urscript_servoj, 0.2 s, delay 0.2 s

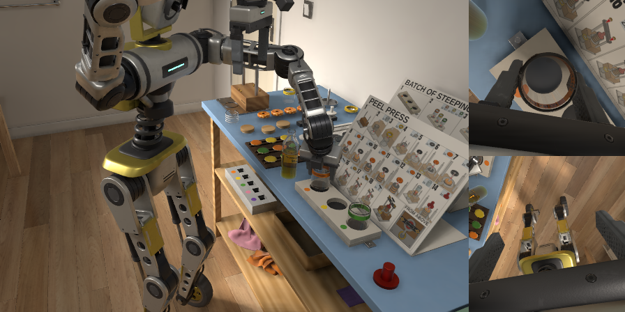R joints 146 21 -114 83 -40 98 -126, 392 -93 463, 0 0 -100, 0 -100 0, 110. L joints 87 13 -110 67 -98 90 -33, 520 148 76, -1 41 -91, 100 2 0, 57. Torso joints 470. Base. Camera 783 -876 716, -42 76 -49, 88 48 0
servoj([2.5514, 0.3738, -1.9927, 1.4471, -0.6926, 1.7148, -2.2032]) # right
rq_move(0) # right
servoj([1.5238, 0.2239, -1.9183, 1.1686, -1.7088, 1.5736, -0.5708]) # left
rq_move(124) # left
set_torso([0.470])
set_base([0.000, 0.000, 0.0000])

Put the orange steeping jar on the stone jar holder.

servoj([1.5098, 0.2249, -1.9232, 1.1599, -1.7148, 1.5623, -0.5659]) # left
rq_move(145) # left
set_base([0.000, 0.000, -0.0004])
